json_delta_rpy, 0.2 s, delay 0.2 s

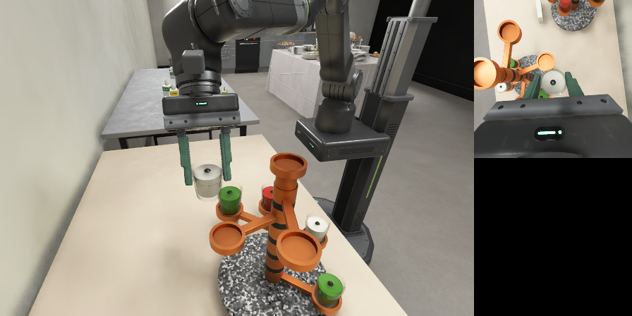R 615 532 287, -1 49 -87, 100 2 0, 48. Camera 628 842 502, -16 -84 -51, -98 18 0

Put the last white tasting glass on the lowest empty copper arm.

{"arm": {"position": {"x": -4.8, "y": 13.1, "z": -21.5}, "rotation": {"roll": 0.2, "pitch": -0.3, "yaw": 0.8}, "grip": 0.32}}
